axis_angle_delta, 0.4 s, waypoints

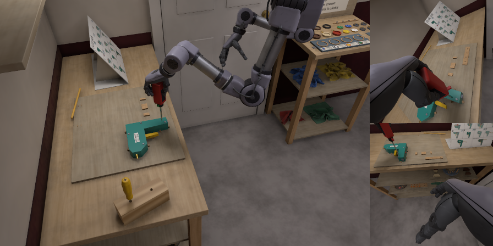R 221 -65 1049, -37 43 -82, 92 6 -39, 96, tips 15 -12 123, 26 105 124, 5 106 125, -16 106 122, -40 102 103. L 501 309 1091, 1 0 -100, -96 27 -1, 35, tips 14 -22 124, 23 -72 125, 5 -73 125, -12 -65 122, -32 -66 109. Base. Camera 133 1263 1846, 19 -71 -68, -97 -23 -4

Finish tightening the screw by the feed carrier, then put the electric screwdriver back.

right position: 0.1 0.1 0.0
left position: 4.6 1.1 1.3; rotation: -0.09 0.04 -1.00 9.7; gripper: 1.9; thumb: 1.1 -5.6 -3.3; index: -0.3 3.7 -1.6; middle: 0.0 2.3 -0.9; ring: 0.0 0.0 0.0; little: 0.0 0.0 0.0
base: 0.0 0.0 0.0
